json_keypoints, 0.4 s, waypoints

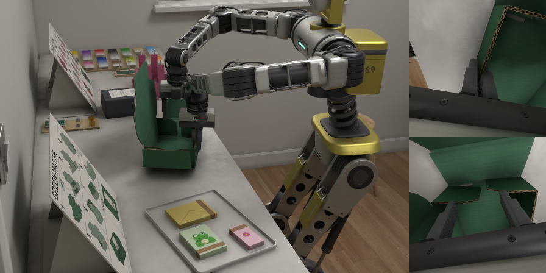R 486 -136 82, 2 0 -100, -100 8 -2, 66. L 427 16 43, 0 0 -100, 99 -11 0, 4. Base. Camera 553 1552 792, -9 -90 -42, -100 9 1
{"right": {"points": [483.2, -135.6, 202.1, 529.1, -139.2, 83.2, 443.2, -132.0, 81.1]}, "left": {"points": [426.8, 16.0, 162.8, 438.6, 14.7, 42.8, 415.0, 17.4, 42.8]}, "base": [0.0, 0.0, 0.000]}

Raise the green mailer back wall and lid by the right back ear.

{"right": {"points": [486.3, -137.5, 193.6, 529.3, -141.3, 73.5, 442.9, -133.8, 73.7]}, "left": {"points": [430.3, 15.4, 157.8, 455.6, 13.2, 37.8, 405.1, 18.1, 37.8]}, "base": [0.1, 0.0, 0.000]}
